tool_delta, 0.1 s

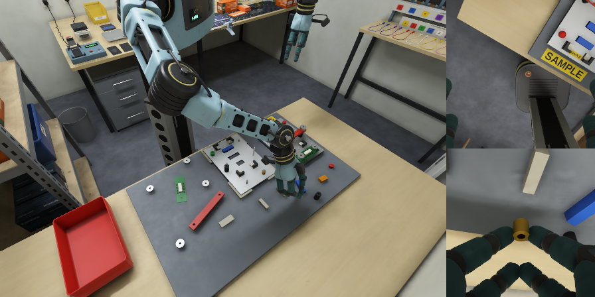R 226 633 374, 35 89 -30, 64 0 77, 9, tips 18 -12 131, 19 13 132, -19 5 131, -19 -8 131. L 283 402 878, 0 100 0, -42 0 -91, 112, tips 19 66 131, 19 -66 131, -19 -66 131, -19 66 131. Base. Camera 716, -1 75 66, 100 1 0

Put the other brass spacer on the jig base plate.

R568476453500501500491t500504499i500494498m500496498r500503499 L499500500500500500500 B500500500
